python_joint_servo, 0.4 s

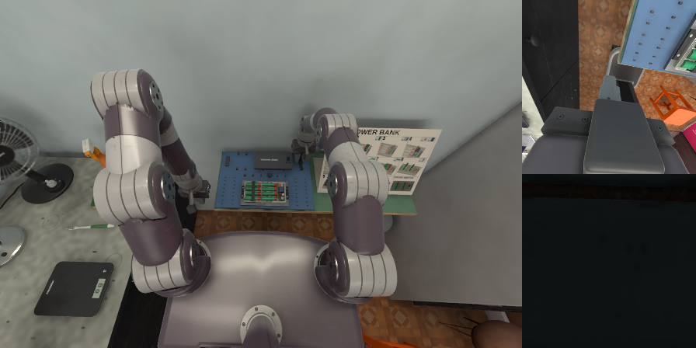R joints -3 63 25 52 0 41 -10, 565 -166 924, 0 0 -100, 21 -98 0, 22. L joints 12 32 24 127 -4 -3 -7, 315 241 985, 0 0 -100, 1 -100 0, 0. Torso joints 864. Base. Camera 11 2 1723, 50 1 -87, 3 -100 0
right.servo_j([-0.044, 1.095, 0.435, 0.902, 0.000, 0.711, -0.171])
right.gripper.move(0.022)
left.servo_j([0.205, 0.565, 0.411, 2.213, -0.076, -0.049, -0.122])
left.gripper.move(0.000)
torso.move(0.864)
base.move(0.000, 0.000, 0.000)

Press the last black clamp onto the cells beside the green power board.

right.servo_j([-0.043, 1.129, 0.434, 0.883, 0.000, 0.696, -0.172])
left.servo_j([0.205, 0.564, 0.412, 2.213, -0.074, -0.049, -0.124])
